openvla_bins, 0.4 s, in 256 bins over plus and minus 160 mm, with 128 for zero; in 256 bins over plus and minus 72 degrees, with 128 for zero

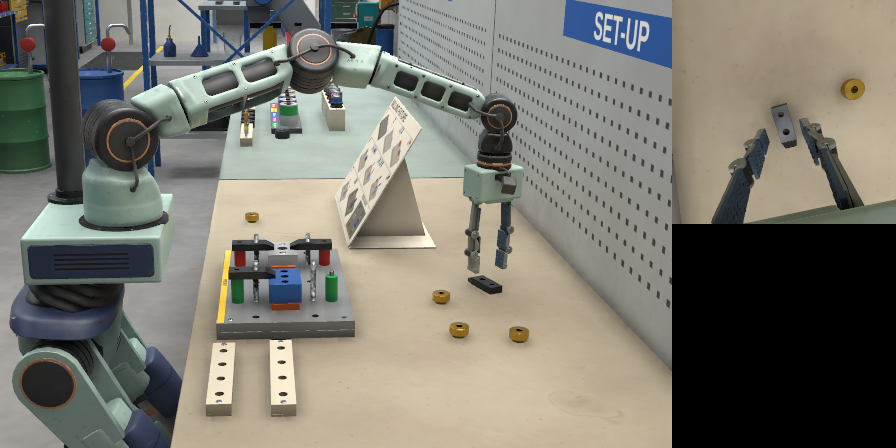R 290 66 1751, -1 96 29, -90 12 -41, 50. Base. Camera 630, 1 -96 -29

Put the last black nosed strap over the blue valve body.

129 129 128 128 128 129 93 128 128 128
